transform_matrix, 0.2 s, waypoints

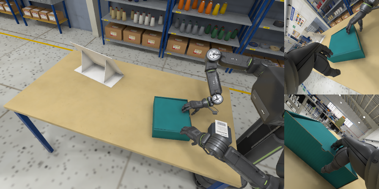R 482 -31 80, 41 6 -91, 90 14 41, 70, tips 13 -2 105, 18 80 106, 3 81 105, -11 75 102, -23 73 92. L 537 234 203, 6 -13 -99, -48 86 -14, 52, tips 13 -7 104, 17 -72 105, 4 -71 105, -10 -72 102, -23 -74 92. Base. Camera 788 648 906, 2 -70 -72, -99 -10 7
right matrix: -0.150 0.901 0.408 0.482 0.989 0.137 0.060 -0.031 -0.002 0.413 -0.911 0.080; gripper: 0.070; thumb: 0.013 -0.002 0.105; index: 0.018 0.080 0.106; middle: 0.003 0.081 0.105; ring: -0.011 0.075 0.102; little: -0.023 0.073 0.092
left matrix: -0.874 -0.482 0.064 0.537 -0.486 0.865 -0.128 0.234 0.006 -0.143 -0.990 0.203; gripper: 0.052; thumb: 0.013 -0.007 0.104; index: 0.017 -0.072 0.105; middle: 0.004 -0.071 0.105; ring: -0.010 -0.072 0.102; little: -0.023 -0.074 0.092
base: 0.000 0.000 0.000

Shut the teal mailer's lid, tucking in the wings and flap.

right matrix: -0.151 0.903 0.403 0.482 0.989 0.138 0.060 -0.031 -0.002 0.407 -0.913 0.078; gripper: 0.067; thumb: 0.013 -0.002 0.104; index: 0.018 0.077 0.106; middle: 0.003 0.078 0.106; ring: -0.011 0.074 0.102
left matrix: -0.875 -0.479 0.063 0.537 -0.483 0.866 -0.126 0.234 0.006 -0.141 -0.990 0.203; thumb: 0.013 -0.006 0.104
